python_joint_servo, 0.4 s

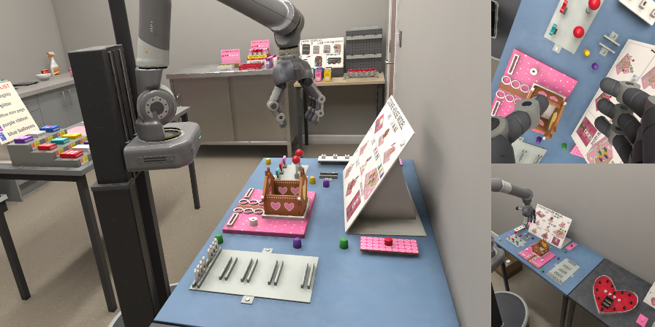R joints -15 4 -26 117 -14 65 -43, 495 -72 243, 7 1 -100, 97 22 7, 66, tips 0 -46 176, 30 44 178, 0 43 178, -30 43 178. Torso joints 756. Base. Camera 410 -1261 546, -6 94 -34, 100 4 -9
arm.servo_j([-0.262, 0.067, -0.454, 2.046, -0.246, 1.131, -0.757])
arm.gripper.move(0.066)
arm.move_thumb(0.000, -0.046, 0.176)
arm.move_index(0.030, 0.044, 0.178)
arm.move_middle(0.000, 0.043, 0.178)
arm.move_ring(-0.030, 0.043, 0.178)
torso.move(0.756)
base.move(0.000, 0.000, 0.000)

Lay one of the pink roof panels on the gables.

arm.servo_j([-0.322, 0.215, -0.348, 1.955, -0.184, 1.097, -0.879])
arm.move_middle(0.000, 0.044, 0.178)
arm.move_ring(-0.030, 0.044, 0.178)
